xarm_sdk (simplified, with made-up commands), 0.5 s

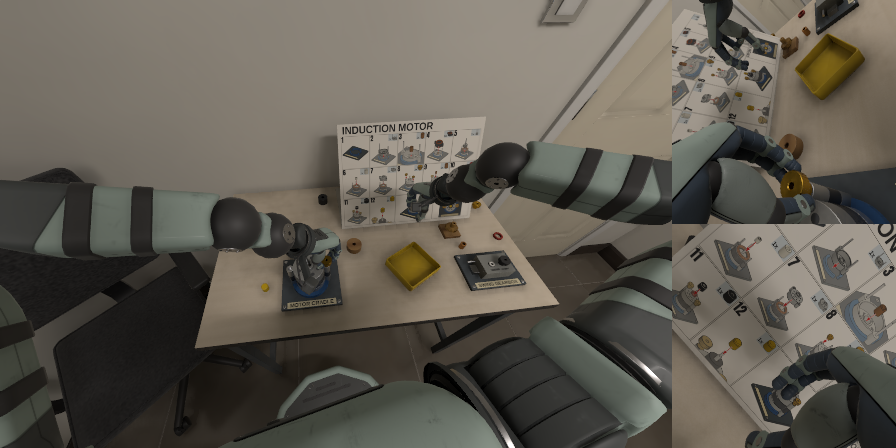R 463 -344 113, 0 0 -100, 99 -14 0, 40, tips 13 13 105, 20 66 106, 6 66 105, -8 34 55. L 385 -74 105, 0 1 -100, -46 89 1, 18, tips 13 -24 104, 20 -54 106, 5 -55 105, -8 -34 49. Base. Head -16 51. Camera 127 -22 561, 61 -18 -78, -28 -96 0
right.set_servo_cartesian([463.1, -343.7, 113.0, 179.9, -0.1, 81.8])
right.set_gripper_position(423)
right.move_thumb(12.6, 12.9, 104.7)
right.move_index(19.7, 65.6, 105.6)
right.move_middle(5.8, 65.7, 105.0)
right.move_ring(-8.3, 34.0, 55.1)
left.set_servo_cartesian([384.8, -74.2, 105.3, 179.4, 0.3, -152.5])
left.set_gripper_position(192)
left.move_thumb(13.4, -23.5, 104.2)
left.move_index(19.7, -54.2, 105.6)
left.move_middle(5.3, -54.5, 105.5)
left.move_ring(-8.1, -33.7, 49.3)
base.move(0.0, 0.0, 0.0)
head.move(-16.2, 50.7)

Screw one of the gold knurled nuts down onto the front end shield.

right.set_servo_cartesian([462.8, -344.2, 113.1, 179.9, -0.2, 81.8])
right.set_gripper_position(420)
right.move_thumb(12.9, 12.8, 104.7)
right.move_index(19.7, 65.7, 105.6)
left.set_servo_cartesian([384.1, -74.8, 103.7, 179.6, -0.1, -211.4])
left.set_gripper_position(36)
left.move_thumb(13.7, -34.5, 100.8)
left.move_index(18.9, -48.1, 104.1)
left.move_middle(5.2, -48.6, 103.5)
left.move_ring(-8.1, -34.7, 47.3)
